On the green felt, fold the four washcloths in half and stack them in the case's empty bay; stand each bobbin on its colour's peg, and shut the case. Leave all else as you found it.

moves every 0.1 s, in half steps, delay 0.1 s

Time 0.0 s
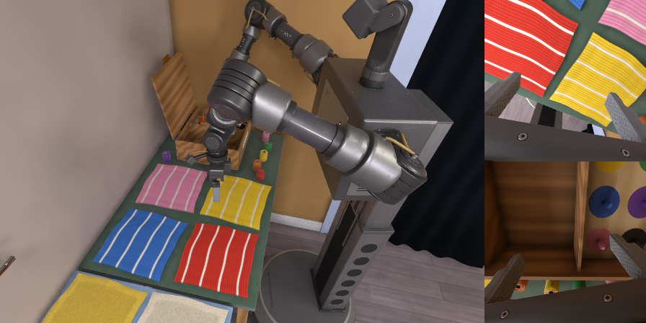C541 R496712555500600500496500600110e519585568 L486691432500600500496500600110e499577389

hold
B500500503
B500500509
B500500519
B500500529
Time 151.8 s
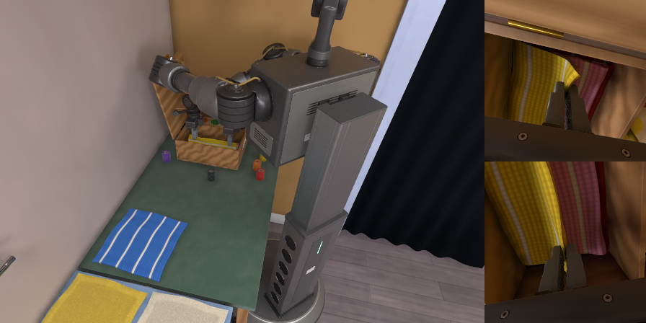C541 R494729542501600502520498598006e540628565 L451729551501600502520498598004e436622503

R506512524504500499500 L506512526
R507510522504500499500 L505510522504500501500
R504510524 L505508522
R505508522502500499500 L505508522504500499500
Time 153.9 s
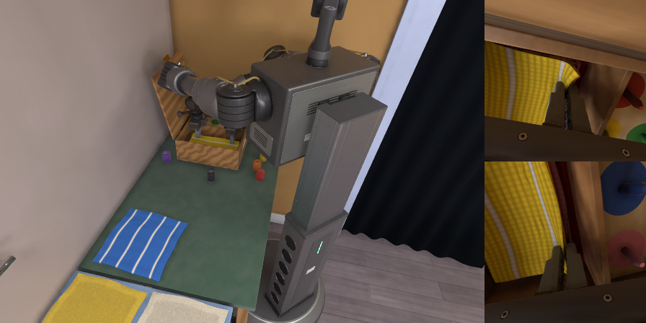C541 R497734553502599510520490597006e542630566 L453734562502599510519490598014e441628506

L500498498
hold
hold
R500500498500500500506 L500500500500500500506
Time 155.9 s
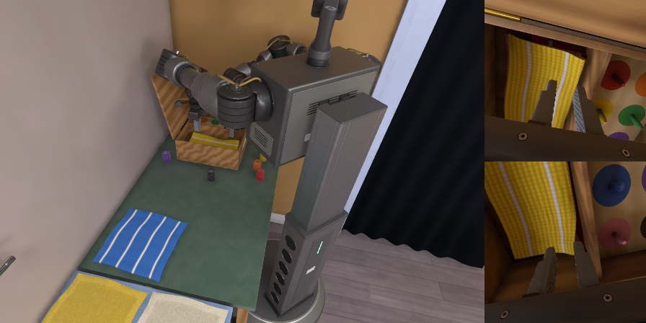C541 R497721551500600504520496598025e544621571 L453721560500600504520496598026e440617507

hold
hold
hold
R503486497498500500500 L501488494498500500500
R504472493496498499505 L502474490496498499504
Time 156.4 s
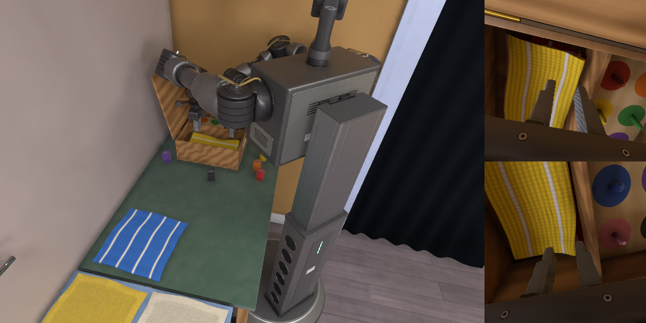C541 R497720551500600503520497598026e545621571 L453720560500600503520497598026e440617507

R505460489 L504460484496498501500
R505456487496496501506 L507456481496498501507
R508460485496496501500 L507458479498496501500
R508466485498496501503e506472508 L508466477498494500500
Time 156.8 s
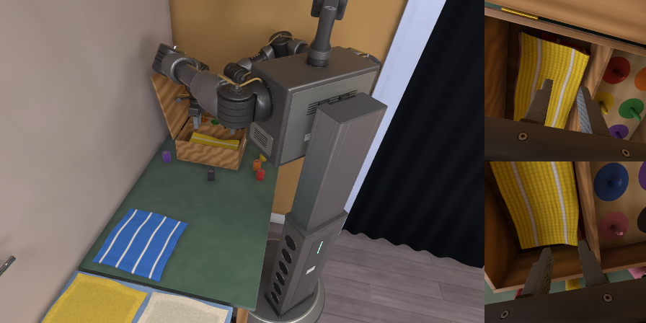C541 R498712549500600501518499598032e546616573 L454712556500600501518499598033e438611506

R510478484498492500500 L509476473498492500500
R512484484500488500500 L508484469498490500505
R516490485500484500500 L513490464498486500500
R520492486500482500505 L515492456500480500500
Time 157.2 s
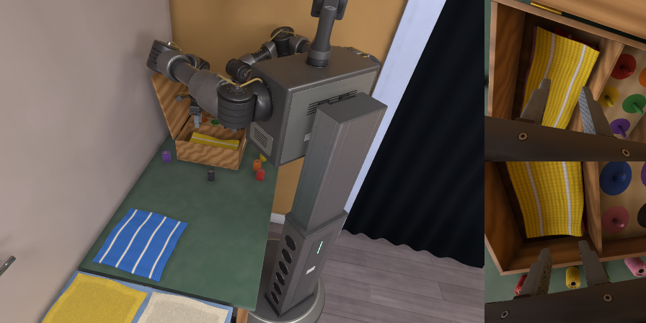C541 R500709546500600500511500599035e547613574 L455709551500600500512500599038e434609502

R522492487498478500500 L518492451500478500500
R521492489500476500500 L519492449500476500505
R517494488500476500500 L520494453500476500500
R517496490500478500504 L519496455500478500500
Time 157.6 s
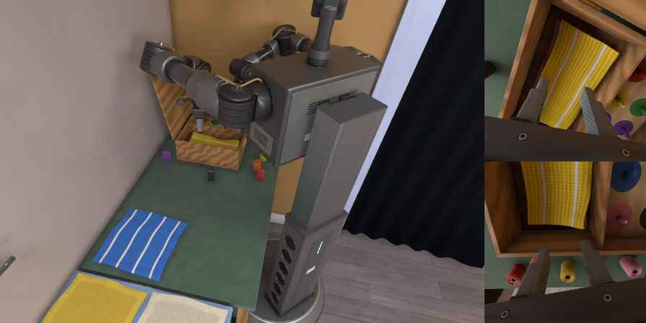C541 R504708543500600500496500600040e548611575 L459707542500600500496500600043e429608497

R515496491500482500500 L518496461498482500500
R512496495500486500500 L514496470498486500500
R507498498 L508498483500490500500
R502500499500496498500 L504500493500496500503
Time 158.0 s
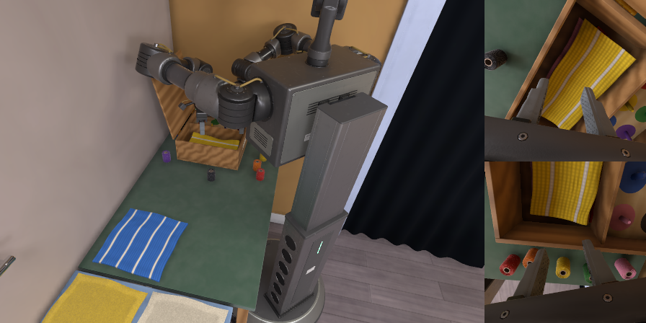C541 R506707542499600500486500599044e549610576 L462707536500600500486500599043e427609495

hold
hold
hold
hold
hold
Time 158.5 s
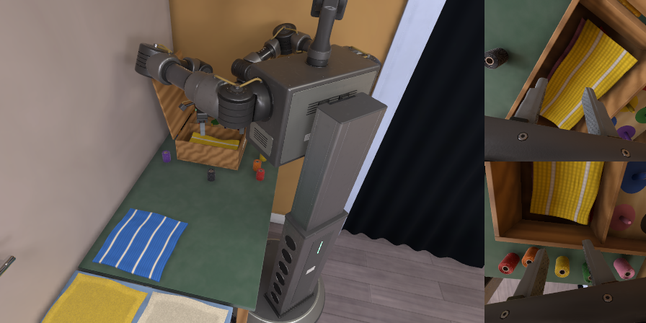C541 R506707542500600500485500599044e549610575 L462707535500600500486500599046e427609495

B500500502
B500500508
B500500518
B500500528
L497500497 B500500537
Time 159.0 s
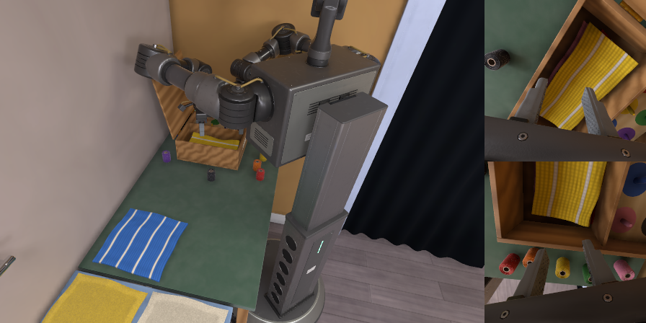C541 R504707540500600500482500598044e543610574 L460707532500600500483500598046e425609489

B500500545
B500500554
L500500498500498500500 B500500561
R499500498 B500500568
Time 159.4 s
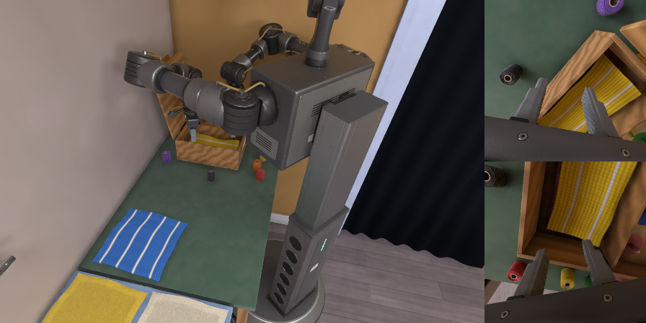C541 R492707532500600500469500595044e526610570 L449707518500600500470500595046e421609469

B500500573
L499498498 B500500578
B500500582
B500500585
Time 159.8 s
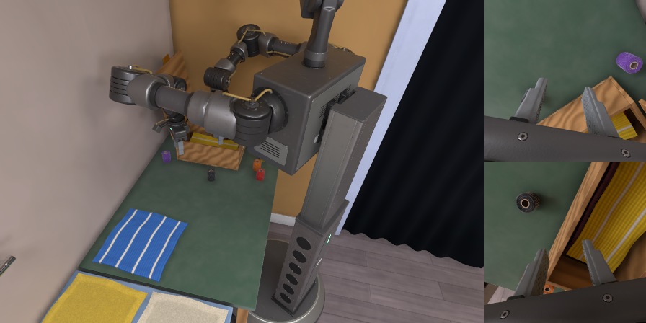C541 R479707517500600500452500588044e507610563 L439707496500600500452500588046e420609446

L502500499 B500500587
B500500587
B500500587
B500500586
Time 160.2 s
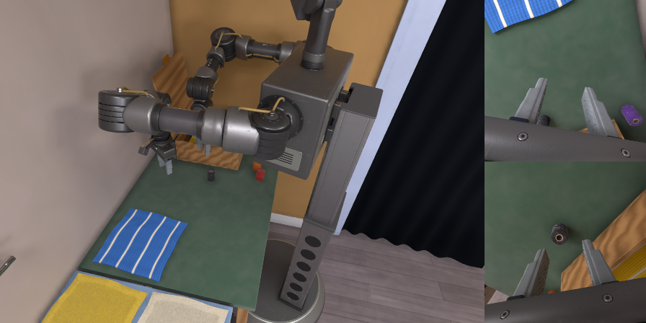C541 R464707492500600500430500572044e477610541 L432707460500600500430500571046e429609403

B500500584
B500500579
B500500574
B500500568
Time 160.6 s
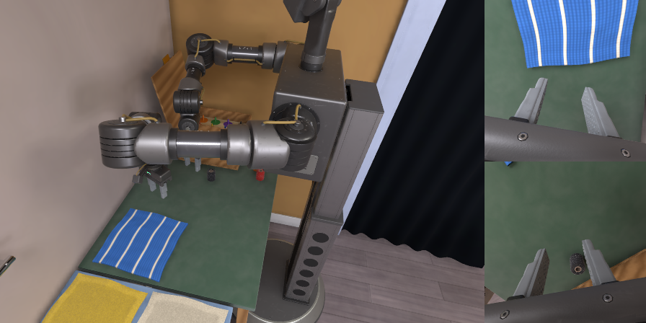C541 R458707468500600501416500553044e458610519 L434707429500600500415500553046e444609374

B500500562
B500500555
L500500502 B500500547
B500500539
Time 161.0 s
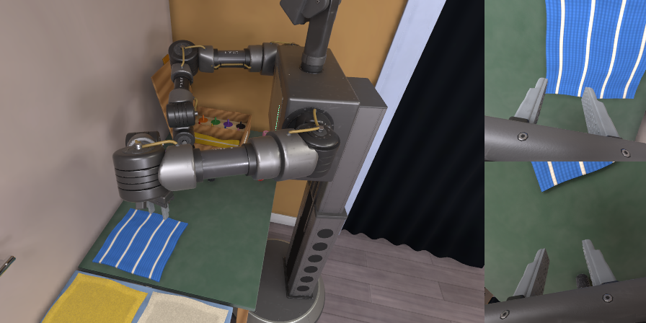C541 R457707449500600501408500538044e449610501 L440707408500600500407500538046e458609356

L499498504 B500500530
R499498504 B500500520
B500500510
R499500504 L499500504500502500500
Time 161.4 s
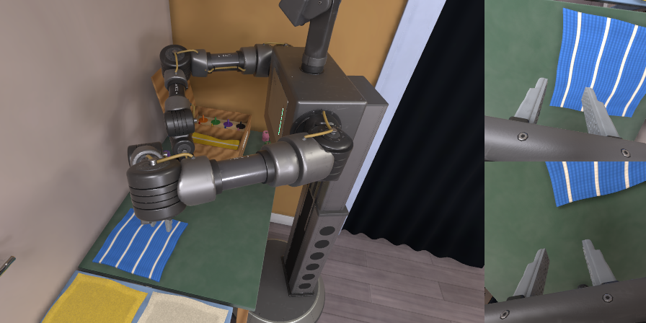C541 R457707442500600501405500531044e446610494 L443707399500600500405500531046e463609350

hold
R501500502
hold
hold
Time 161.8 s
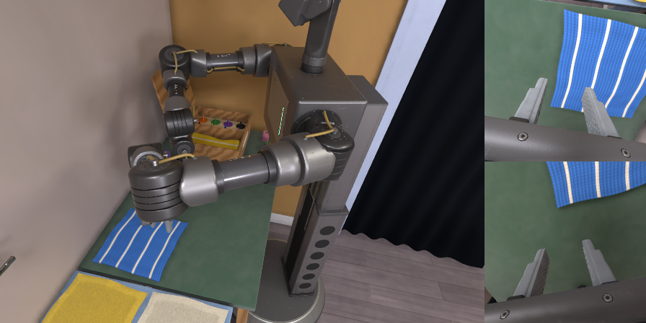C541 R457707442500600500405500531044e446610494 L443707399500600500405500531046e464609350

hold
R482506498 L484506496
R465514493 L467514492500498500500
R445522488500498500500 L447522489
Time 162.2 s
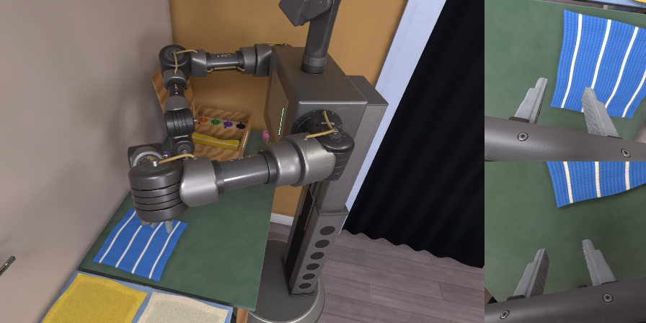C541 R456707441500600500405500531044e446610494 L443707398500600500405500531046e464609350

R435524486 L437524487500498500500
R428526484 L432528485500498500500
R428528484498498500500 L430528483
R430532485 L432530483500498502500
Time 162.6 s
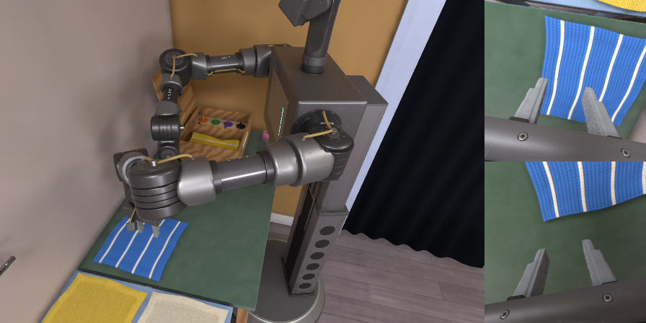C541 R443712439500600501405500530044e447615491 L430712396501600500404501529046e462613355

R432532485500498502500 L438532485500496502500
R444534486500498502500 L448534487
R456534487500496502500 L458536487
R466538489 L470538488500498500500
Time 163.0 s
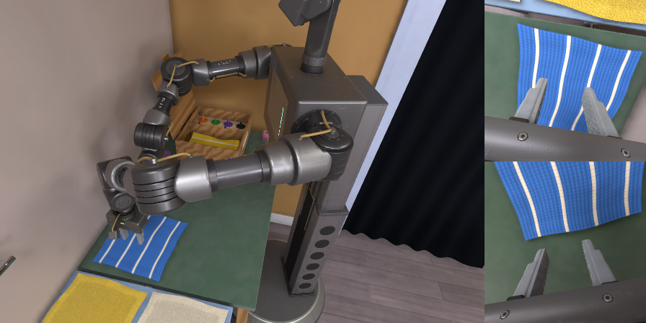C541 R431719436500600500404500528044e449620485 L418719393500600500404500528046e460619362

R475542492 L478540490
R479546493500498500500 L483546492
R483548494 L485548492500498502500
R487548495 L489550495
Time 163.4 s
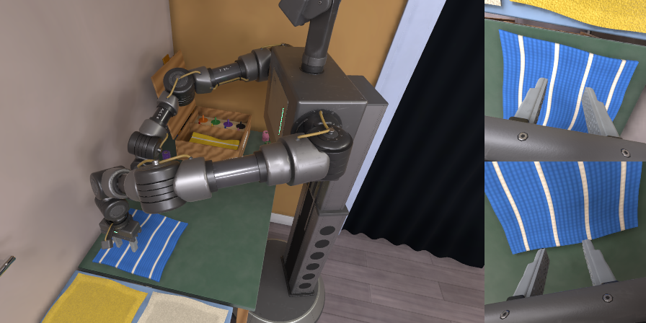C541 R426727434500600500404500526044e452627479 L414727391501600500404501527046e460626367

R492546498 L493546494
R496530499 L498530500
R498512500
hold
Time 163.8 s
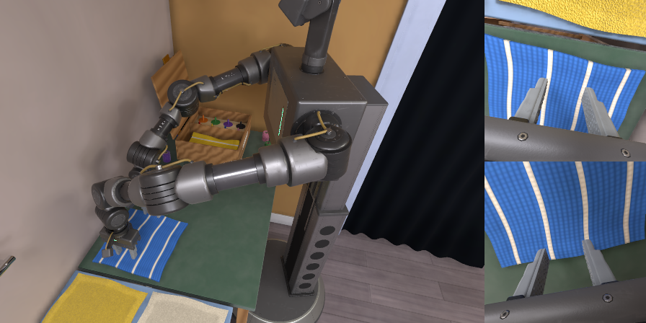C541 R424734434501600500404501526044e455632476 L413735390500600500403500526046e460630370

hold
hold
R500510500 L498510501
R501522502 L498522501
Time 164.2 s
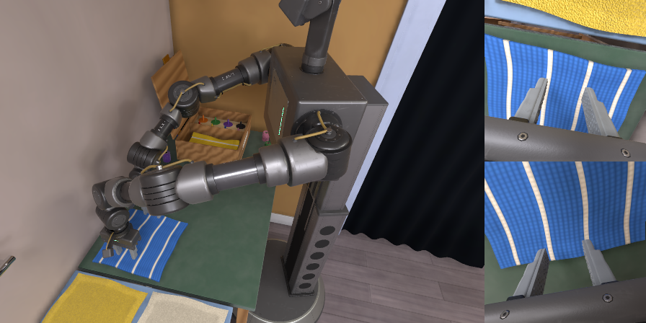C541 R424734433500600500404500526044e455633476 L413734390500600500403500526046e460631370

R502534500500502500500 L499534504500502500500
R501536502 L498536501
R502534500500502502500e517538490 L498534501500502500500
R502530500e515534489 L498530501500502500500
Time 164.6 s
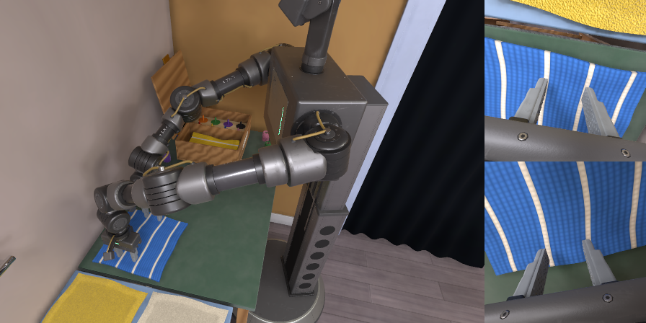C541 R424741434500600500404500527044e458639474 L412741390500600500404500527046e461636375

R500522500e514528487 L500522502
R500516500 L502518500
R500512502 L500512500
R500512500 L500510500
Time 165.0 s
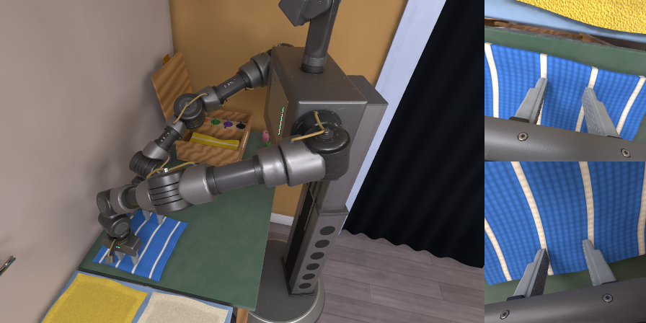C541 R424745434500600500404500528044e460643473 L412745390500600500404500528046e462640377

R500508502 L500508500
R500506500 L500508500
R500504500 L500506500500500500497
L500504500500500500509
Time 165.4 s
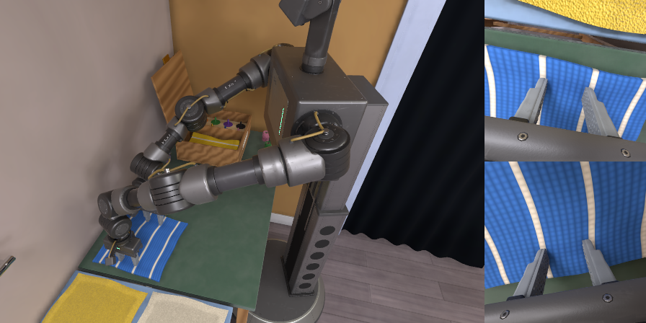C541 R424746434499600500404500528044e461644472 L412746391500600500404500528046e462641379

hold
hold
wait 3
R500504500500500500494 L500504500500500500494
hold
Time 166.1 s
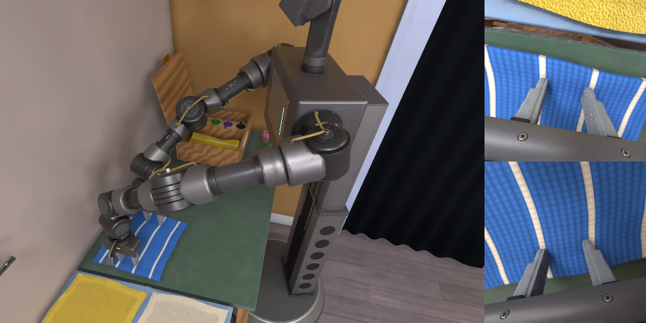C541 R424746434499600500404500528044e461644472 L412746391500600500404500528045e462641379

hold
hold
R500504500500500498494 L500504500500500500494
hold
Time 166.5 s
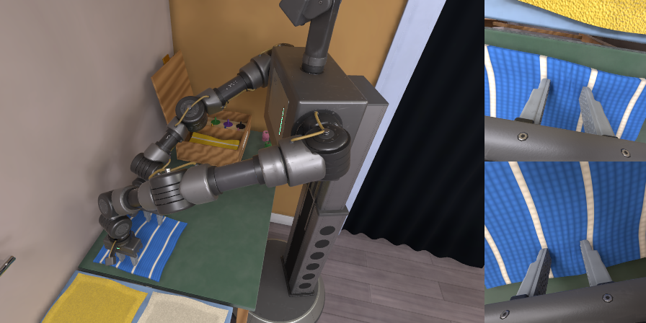C541 R424746434499600500404499528034e461644471 L412746391500600500404500528034e462641378

hold
hold
R502504500500500500495 L500504500500500498495
hold
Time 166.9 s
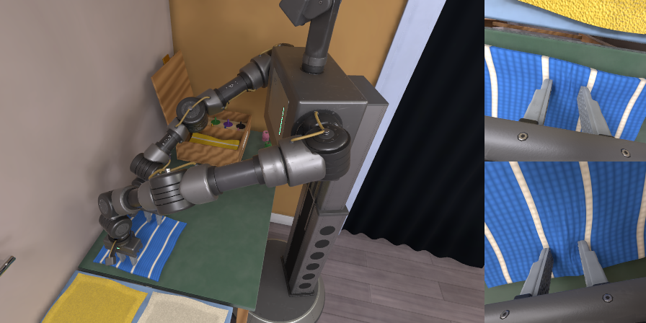C541 R424746434500600500404500528029e462644471 L412746391499600500404500528030e462641379

hold
hold
R502504500500500500494 L500504500500500500494
hold
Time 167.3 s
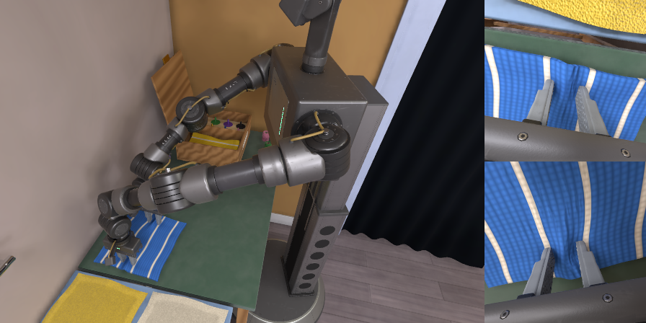C541 R424746434500600500404500528024e461644471 L412746391500600500404500528025e462641379

R500504500
hold
R500504500500500498495 L502504500500500500495
hold
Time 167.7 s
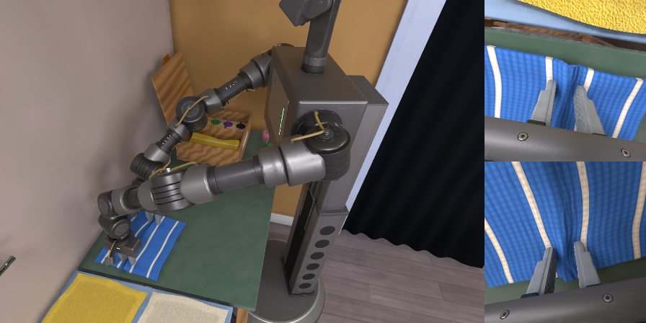C541 R424746434499600500404499528020e462644471 L412746391500600500404500528020e462641379

hold
R502504500
R502504500500500500494 L500504500500500500494
hold
